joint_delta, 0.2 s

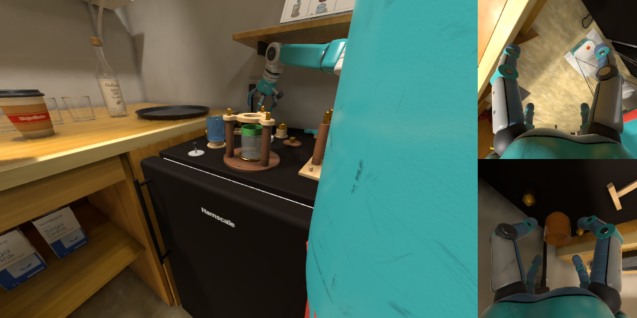R joints 21 81 -3 60 72 -73 -39, 448 -769 94, 39 -22 -89, 89 31 32, 80, tips 0 -47 123, 47 0 123, 0 47 124, -47 0 123. L joints 92 39 -64 89 -84 100 -21, 478 103 172, 0 0 -100, 0 -100 0, 126, tips 0 73 123, 73 0 123, 0 -73 123, -73 0 123. Torso joints 411. Base. Head -58 25. Camera 126 -78 186, 48 -77 -42, -85 -53 0

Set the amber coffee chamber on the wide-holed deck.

R501500500499500500500501t500499500i500500500m500500500r500500500 B500500500
